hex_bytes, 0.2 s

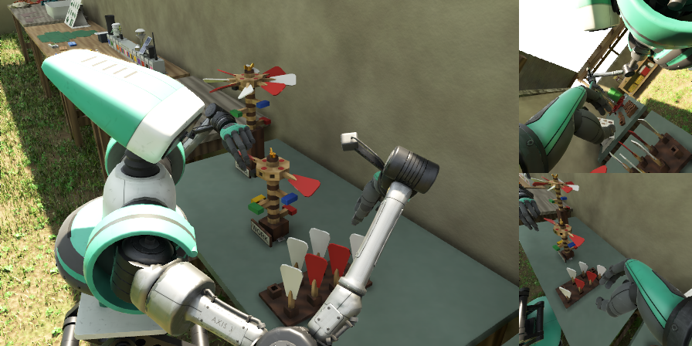R 182 494 724, -37 91 20, 48 0 88, 24, tips 15 27 124, 24 66 125, 7 66 125, -9 40 66, -21 39 59. L -59 551 1056, 42 68 -60, -9 69 72, 26, tips 15 -26 124, 24 -67 126, 6 -67 125, -10 -40 66, -21 -39 60. Base. Camera 1629, -1 48 88, 100 3 0

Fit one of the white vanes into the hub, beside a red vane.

800800800800800800BF48008008008008008008008008008008008008008008008286CFA2579A8B4ACABB5800800800800800800800800800800800800800800800800800800
